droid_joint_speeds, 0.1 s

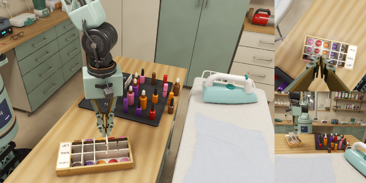R joints 1 33 120 -8 25 66, 690 -31 130, 3 -6 -100, -86 -50 0, 3. Torso joints 148. Camera 956 -569 729, -22 78 -58, 95 30 4

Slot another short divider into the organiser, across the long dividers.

[0.04, 0.08, -0.07, 0.00, 0.05, 0.02, 1.00, 0.000]
